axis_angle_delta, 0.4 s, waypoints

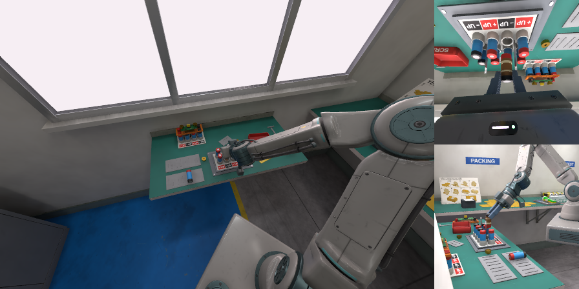R 402 380 133, 49 50 -72, -74 68 -4, 24. Base. Head 32 50. Camera -11 191 693, 55 34 -76, 53 -85 0

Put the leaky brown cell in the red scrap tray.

position: 2.8 -0.6 5.0; rotation: -0.79 -0.56 0.25 24.8; gripper: 1.5
base: 0.0 0.0 0.0
